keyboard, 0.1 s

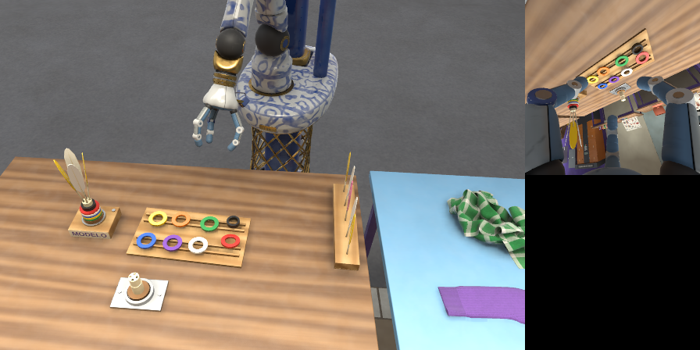R -125 686 847, -19 84 -51, 33 -44 -84, 80, tips 0 -48 147, 41 24 147, -41 24 147. Base. Camera 885, 0 69 72, 100 -1 0

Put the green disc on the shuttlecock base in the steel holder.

B 18 -13 1.2
